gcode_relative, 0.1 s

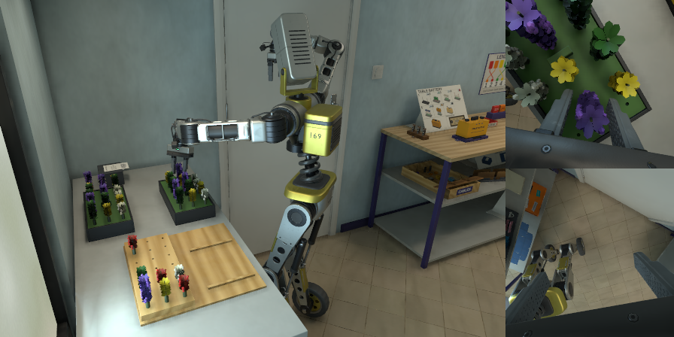R 297 -358 475, 0 0 -100, 0 -100 0, 110. L 524 180 121, -3 26 -97, 100 10 0, 44. Base. Camera -467 1410 839, 41 -81 -41, -89 -45 0

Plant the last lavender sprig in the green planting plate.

T2 G91 G1 X-0.4 Y0.3 Z21.0
